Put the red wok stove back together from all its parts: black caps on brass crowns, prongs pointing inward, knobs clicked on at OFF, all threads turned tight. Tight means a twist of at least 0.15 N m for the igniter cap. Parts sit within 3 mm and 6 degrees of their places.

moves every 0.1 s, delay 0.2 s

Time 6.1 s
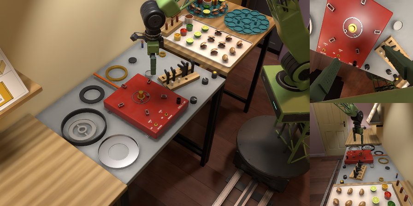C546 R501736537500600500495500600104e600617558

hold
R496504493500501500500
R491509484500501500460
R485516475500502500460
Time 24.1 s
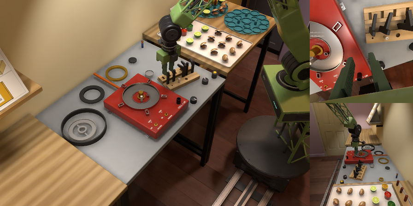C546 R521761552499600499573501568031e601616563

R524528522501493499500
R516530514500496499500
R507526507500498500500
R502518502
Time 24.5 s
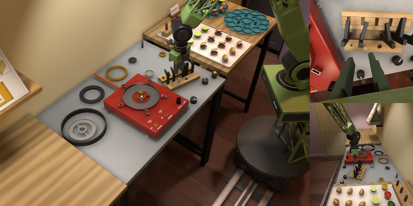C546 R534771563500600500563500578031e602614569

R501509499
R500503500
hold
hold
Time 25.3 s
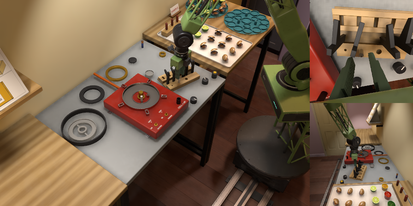C546 R535780565500600500562500579031e596618570

R500516500
R500510500
R500505500
hold
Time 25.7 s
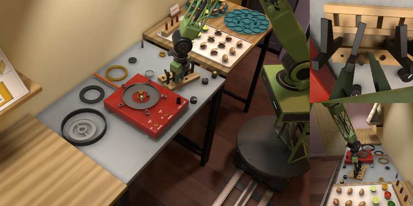C546 R535788565500600500562500578031e590622569

hold
R500499500500499500469
hold
hold
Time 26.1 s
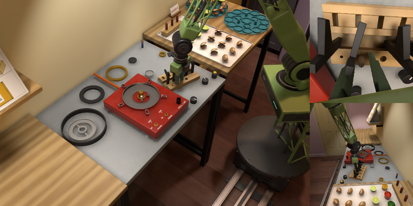C546 R535788565500600500562500579031e588623569

hold
hold
hold
hold
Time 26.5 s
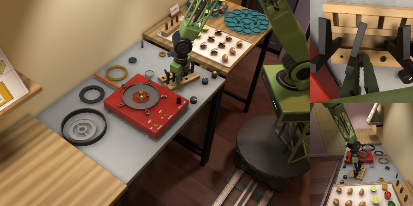C546 R535788565500600500561500579010e588623569

hold
R500491500
R500481500
R499469499
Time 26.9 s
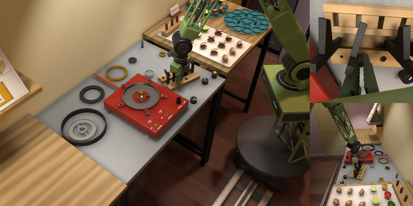C546 R535788565500600500561500579010e588623569

R496461496500499500500
R491460491500496500500
R483465486500493500500
R474474479500491499500
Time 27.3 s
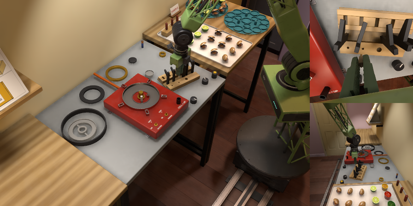C546 R533773563500600500560500580010e599616569

R468481472500488500500
R463492468500486500500
R461499466500485500500
R460506466500485500500
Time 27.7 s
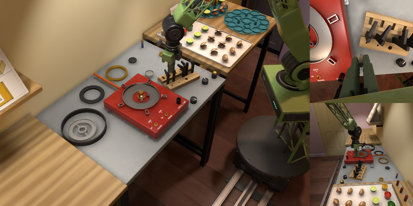C546 R521762553500600500546500589010e601615565

R461511466499485501500
R465515469499486501500
R469517473500488501500
R479515482500492501500
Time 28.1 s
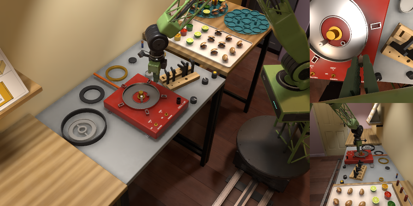C546 R504766538501600500525500597010e589624557

R488511490499496500500
R495505496499498500500
R499502499
hold
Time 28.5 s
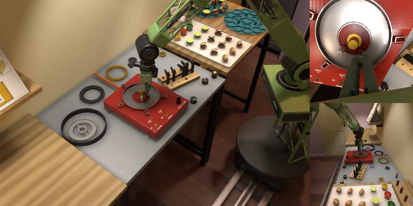C546 R496771531501600500514500599010e580631552

hold
R500505500
R501509500
R501511500
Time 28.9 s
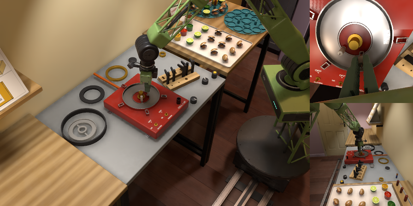C546 R496771531500600499514501599010e579631551

R500510500
R500510500
R500512500
R500512500
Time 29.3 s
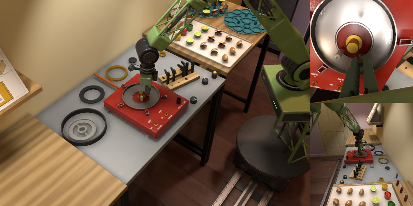C546 R496776531500600499514500599010e577633551

R500511500
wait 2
R500508500
R500504500
R500501500
R500499500
hold
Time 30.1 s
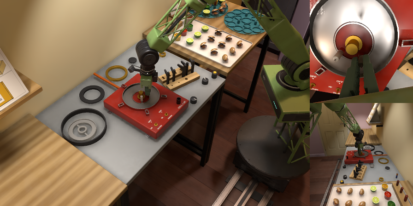C546 R496777531500600500514500599010e577634551

hold
R500499500500500500511
hold
hold
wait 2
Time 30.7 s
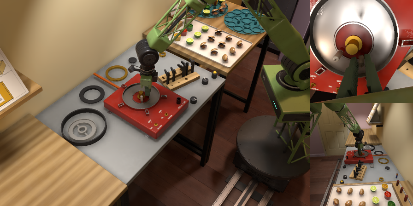C546 R496777531500600499514500599021e577634551

hold
R500491500
R499481500
R495477497500501500500
R487480492500504500530
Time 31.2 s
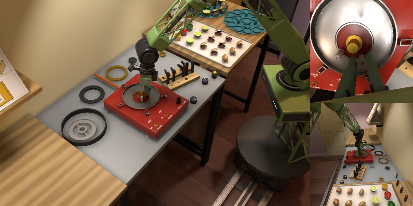C546 R496774531500600499514500599021e577633551

R474485485500507500500
R464490479500510500500
R457498474500512500500
R455502473500513500500
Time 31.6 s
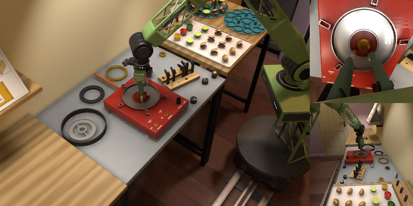C546 R487766526500600499522501598042e578633550

R453507472500513500500
R453510472500512500500
R454512473500512501500
R455513474500513501500
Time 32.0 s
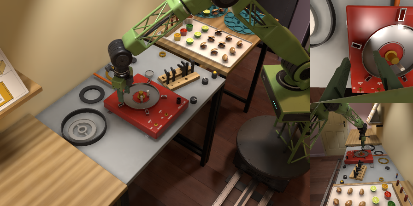C546 R470766516501600500538500592051e566646543

R455514473500513501500
R455516473500512501500
R456518473500512501500
R456520474500512500500
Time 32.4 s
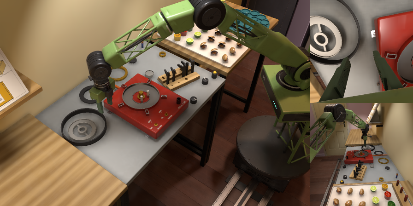C546 R447773502501600500557499582051e551665535

R460521476499511500500
R465522480499510501500
R476517486500507501500
R486515491
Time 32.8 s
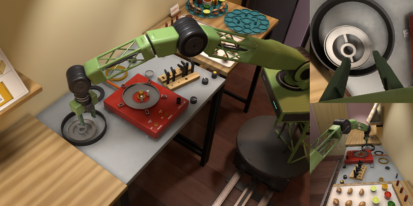C546 R429781491501600500571499571051e537691528

R494507496500501501500
hold
hold
R500509500
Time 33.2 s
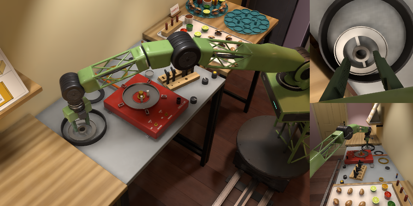C546 R423786488500600500574500567051e531706525

R499517500
R499518500
R500512501
R500505500
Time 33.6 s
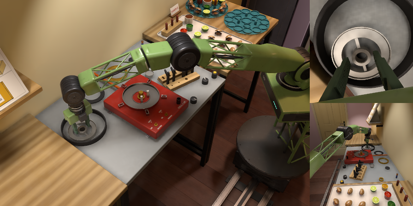C546 R423791488500600500574500567051e531707524

hold
R501500500500500500482
hold
hold
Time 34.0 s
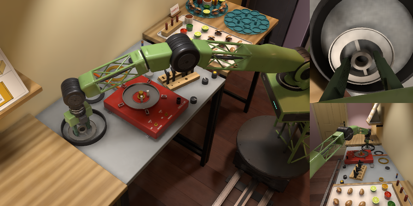C546 R423793488500600500574500567051e530708524

hold
hold
hold
hold
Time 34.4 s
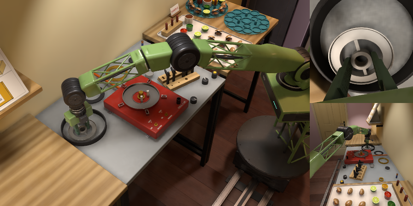C546 R423793488500600500574500567041e531708524

hold
R500492500
R502483502
R511474508500499500500
R520470513500498500500
R529468518500498500500
